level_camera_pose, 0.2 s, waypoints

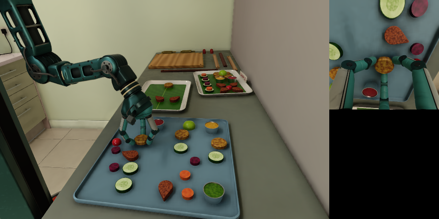R -100 401 586, 0 100 0, -83 0 55, 43, tips 0 -29 152, 26 15 152, -25 15 152. Base. Camera 427, -3 46 89, 100 6 0
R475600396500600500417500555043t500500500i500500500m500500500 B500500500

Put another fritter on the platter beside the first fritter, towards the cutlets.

R476594400500600500415500553028t500504499i494497498m507497498
